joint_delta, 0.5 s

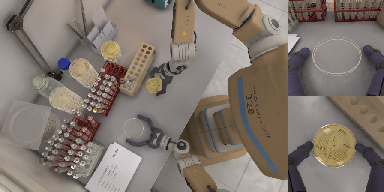R joints -63 137 47 132 -54 -26 -102, 390 -287 19, 40 2 -91, 5 -100 0, 81, tips 0 -52 146, 0 45 147. L joints 85 -8 -142 75 20 -45 -154, 538 -98 11, 75 -58 -31, -61 -79 1, 106, tips 0 61 146, 0 -61 147. Torso joints 418. Camera 482 -27 905, -3 -23 -97, -97 24 -3

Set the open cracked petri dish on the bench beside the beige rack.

R507501501504496505506514t500491500i500511500 L571538530620477456497500t500500500i500500500
